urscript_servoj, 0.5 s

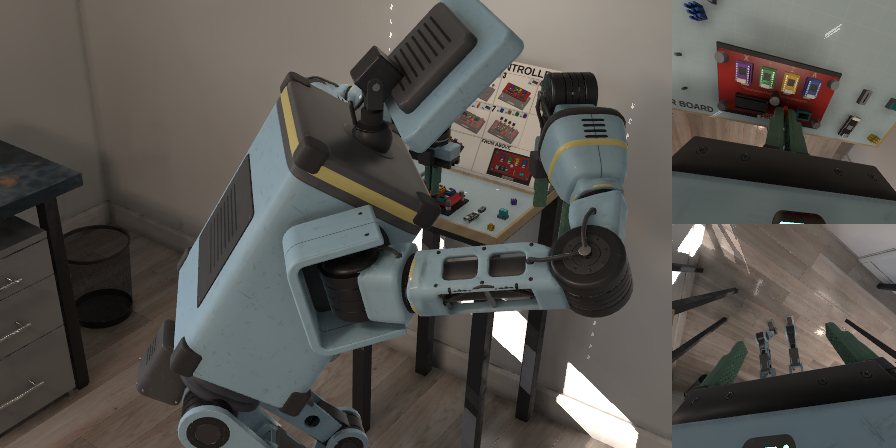R joints 135 31 -65 108 -66 116 -95, 411 -132 1102, 0 0 -100, 0 -100 0, 110. L joints -9 83 41 123 86 -94 74, 360 464 862, 0 -1 -100, 71 -70 0, 4. Torso joints 350. Base. Camera -87 -1296 1757, 11 87 -48, 99 -12 0
servoj([2.3575, 0.5438, -1.1362, 1.8875, -1.1598, 2.0172, -1.6556]) # right
rq_move(0) # right
servoj([-0.1529, 1.4406, 0.7212, 2.1534, 1.5050, -1.6437, 1.2879]) # left
rq_move(246) # left
set_torso([0.350])
set_base([0.000, 0.000, 0.0000])

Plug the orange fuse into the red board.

servoj([-0.1509, 1.4393, 0.7209, 2.1524, 1.5073, -1.6445, 1.2864]) # left
rq_move(211) # left
set_base([0.000, 0.000, 0.0001])
